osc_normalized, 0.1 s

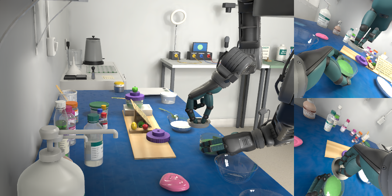R 263 -30 116, -3 1 -100, 90 -42 -3, 9, tips 14 34 124, 24 57 125, 6 59 125, -10 43 56. L 209 -32 25, 49 -74 -46, -84 -54 -2, 71, tips 15 -6 124, 24 -91 125, 6 -92 125, -10 -43 56. Base. Camera 584 889 433, -15 -96 -25, -99 14 3

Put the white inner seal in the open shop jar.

[-0.094, -0.010, -0.024, -0.002, -0.014, -0.076, 1.00, 0.000, 0.000, 0.000, 0.000, 0.000, 0.000, 0.000, 0.000, 0.000, 0.000, 0.000, 0.000, 0.000, 0.000, 0.000, 0.000, 0.000, 0.000, -0.16, 0.000, 0.000, 0.000, 0.000, 0.000, 0.000, 0.000, 0.000, 0.000, 0.000, 0.000, 0.000, 0.000, 0.000, 0.000]
